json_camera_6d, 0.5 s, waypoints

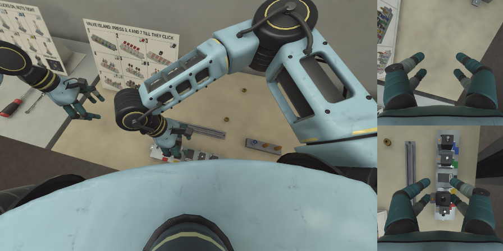R -24 64 435, 41 44 80, -21 90 -38, 35, tips 19 -26 131, 19 25 131, -19 27 131, -19 -27 131. L -350 -65 468, 21 37 90, 7 92 -39, 58, tips 19 37 131, 19 -37 131, -19 -36 131, -19 37 131. Base. Camera 570, 0 -40 -92
{"right": {"position": [-0.024, 0.064, 0.435], "rotation": [0.887, 0.017, -0.462, -0.215, 0.900, -0.379], "gripper": 0.035, "thumb": [0.019, -0.026, 0.131], "index": [0.019, 0.025, 0.131], "middle": [-0.019, 0.027, 0.131], "ring": [-0.019, -0.027, 0.131]}, "left": {"position": [-0.350, -0.065, 0.468], "rotation": [0.974, -0.149, -0.169, 0.072, 0.917, -0.392], "gripper": 0.058, "thumb": [0.019, 0.037, 0.131], "index": [0.019, -0.037, 0.131], "middle": [-0.019, -0.036, 0.131], "ring": [-0.019, 0.037, 0.131]}, "base": [0.000, 0.000, 0.000]}

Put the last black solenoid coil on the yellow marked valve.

{"right": {"position": [-0.027, 0.075, 0.439], "rotation": [0.879, 0.042, -0.476, -0.251, 0.888, -0.385], "gripper": 0.035, "thumb": [0.019, -0.026, 0.131], "index": [0.019, 0.026, 0.131], "middle": [-0.019, 0.016, 0.128], "ring": [-0.019, -0.016, 0.128]}, "left": {"position": [-0.349, -0.066, 0.468], "rotation": [0.974, -0.149, -0.168, 0.072, 0.917, -0.392], "gripper": 0.058, "thumb": [0.019, 0.037, 0.131], "index": [0.019, -0.037, 0.131], "middle": [-0.019, -0.036, 0.131], "ring": [-0.019, 0.037, 0.131]}, "base": [0.000, 0.000, 0.000]}
